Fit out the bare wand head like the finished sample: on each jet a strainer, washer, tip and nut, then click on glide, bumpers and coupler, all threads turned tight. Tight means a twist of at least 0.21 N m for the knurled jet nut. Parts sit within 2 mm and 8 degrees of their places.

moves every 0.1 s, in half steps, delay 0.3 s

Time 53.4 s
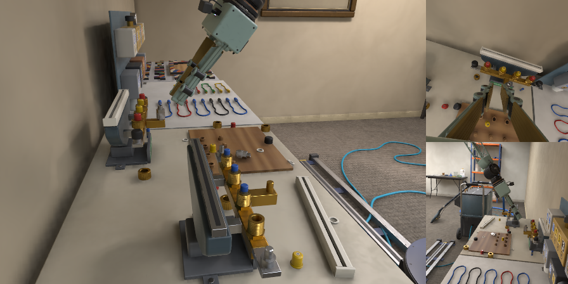C523 R484545444440580498477485596024e615390448

R461530604487490512500
R462546598488490510500
R463564584488490510500
R460582559490490508500
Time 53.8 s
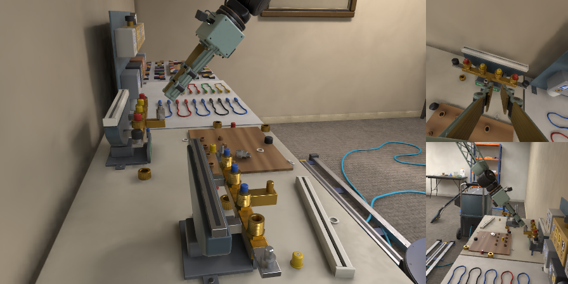C523 R477549467434574485470492595024e610398470

R457592536492490508500
R453582508494492507500
R454562494
R464536488
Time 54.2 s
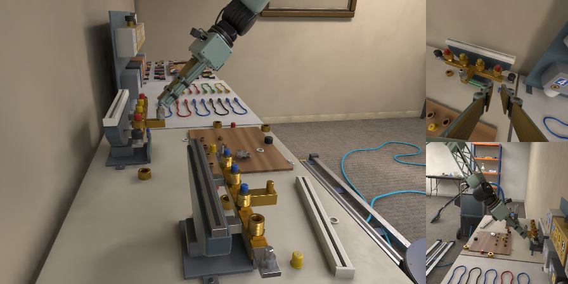C523 R470561484433569474463499593024e604416487

R475522491
R485510495
R491506496
hold
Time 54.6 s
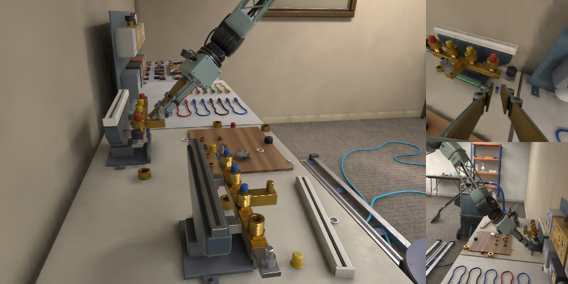C523 R461575484433567469459501591024e598433490

hold
hold
R490510498
R481520494
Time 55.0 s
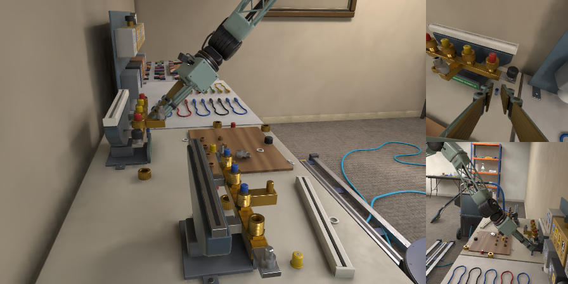C523 R459576483432567470460500591024e597436489

R481522494
R487510495
R494502499
hold
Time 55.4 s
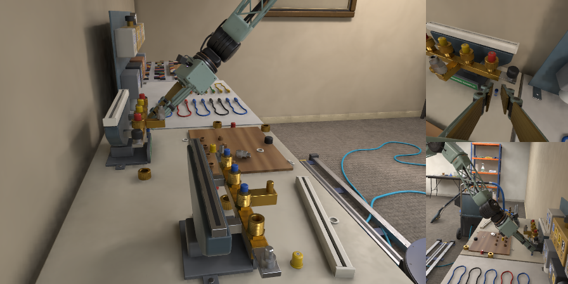C523 R457578483432567470460500591024e596439489

hold
hold
R498502498
R497504497
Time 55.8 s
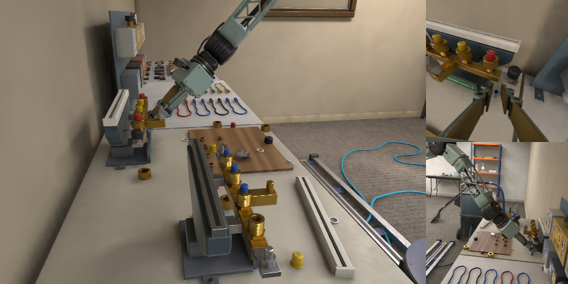C523 R456580482432567470460500591024e596441488

hold
hold
hold
hold
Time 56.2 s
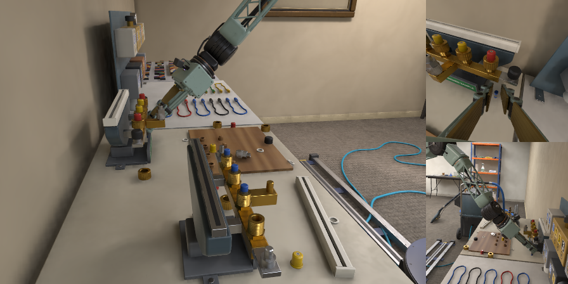C523 R455580482432567470460500592024e595441488

R500500500500500500486
hold
hold
hold
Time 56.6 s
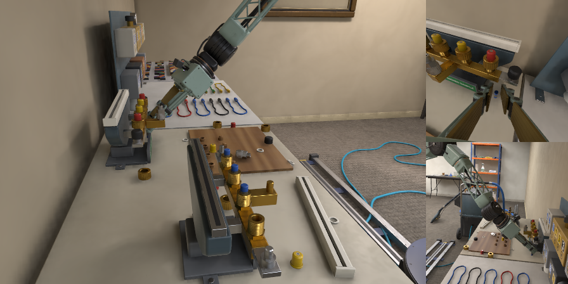C523 R455580482432567470460500592024e595442488

R502498500500500500497
R517484508
R533466516
R553444522
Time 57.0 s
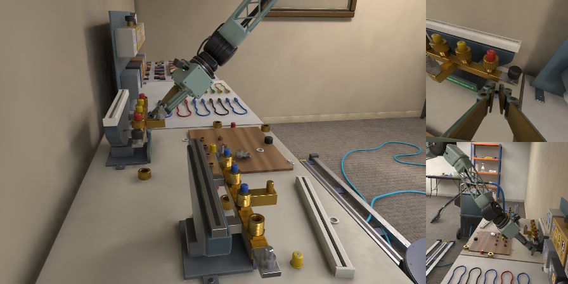C523 R455580482432567470460500592011e595442488

R563430522
R568414515500498498500
R563404504501494496500
R549400482499490496500
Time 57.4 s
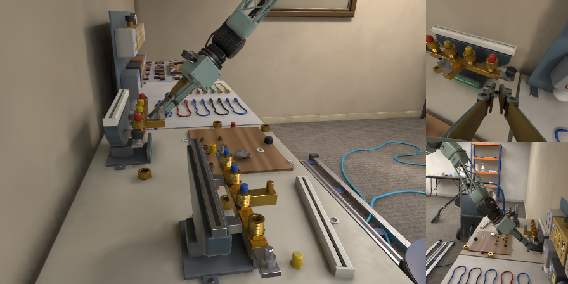C523 R463572485431566470460500592010e599432490

R539400462499488496500
R534412438499488496500
R531428417499488496500
R530452400498488498500
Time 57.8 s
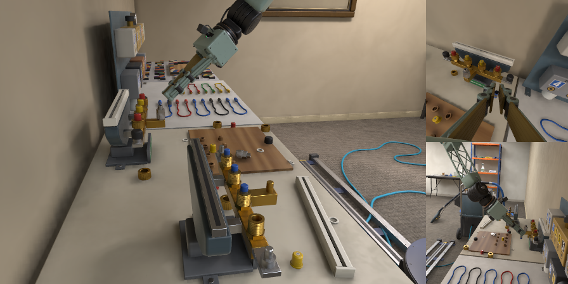C523 R475552485432566469458499591010e608411491

R532470390500486498500
R535486387500486498500
R533494386498484498500
R533500386498484500500
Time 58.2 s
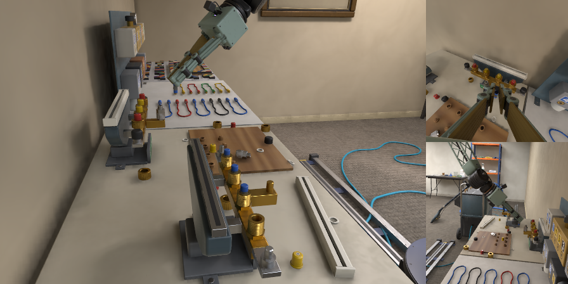C523 R481539467435567464451500587010e614397483

R533500386498484500500
R534500385498484500500
R533500386498486498500
R533502386498484498500
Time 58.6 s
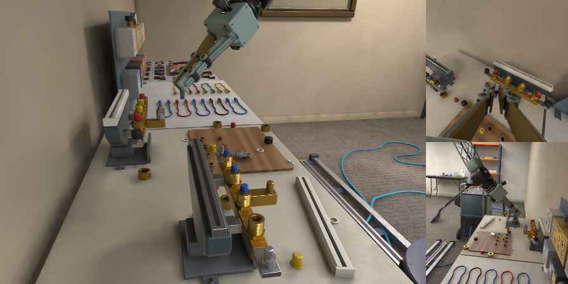C523 R488538444439567458443499582010e615391471

R535500387498484500500
R533500388498484500500
R533502388498484500500
R533502386498484500500
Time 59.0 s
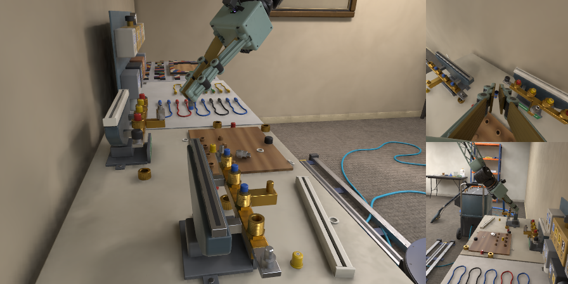C523 R495538420443567452435499576010e616389459

R535500389498486500500
R533500388498486500500
R533500388500486500500
R533500388500486498500
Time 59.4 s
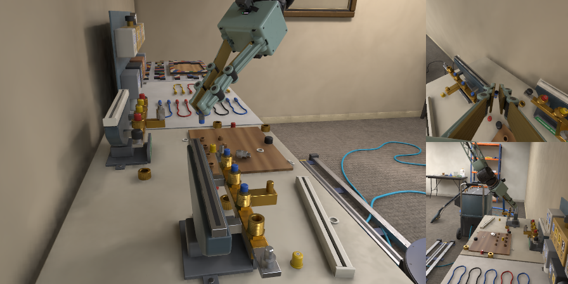C523 R502538397448567447428499569010e617388447

R535500389498486498500
R533500388498488500500
R533502388498488500500
R533502386498488500500
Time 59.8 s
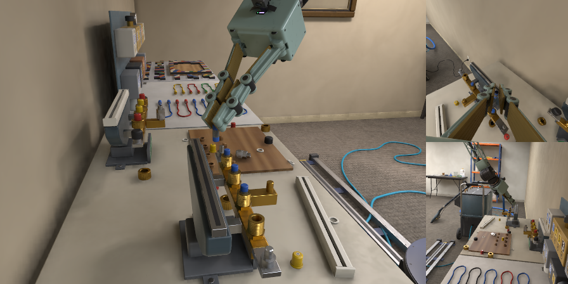C523 R509538373454568443422500562010e618387434

R532504390498490500500
R531512398498492500500
R527516416500492502500
R516524444
